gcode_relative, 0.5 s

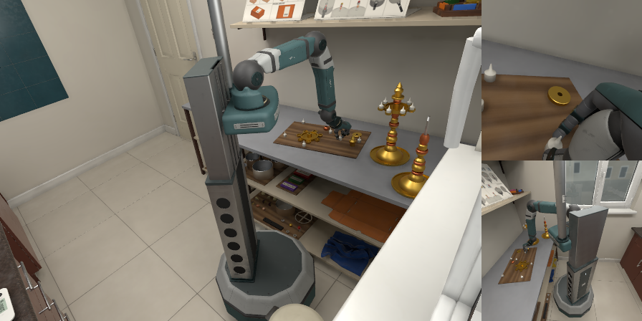R 447 410 47, -11 29 -95, 93 36 0, 6, tips 15 32 125, 15 60 126, 7 44 69. Base. Camera 244 -1036 865, -21 82 -53, 98 15 -15

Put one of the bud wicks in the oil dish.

G91 G1 X-65.5 Y30.8 Z29.3 A0.1 B-0.2 C7.4 S0.0
M100 (middle) 0.1 0.3 -4.7
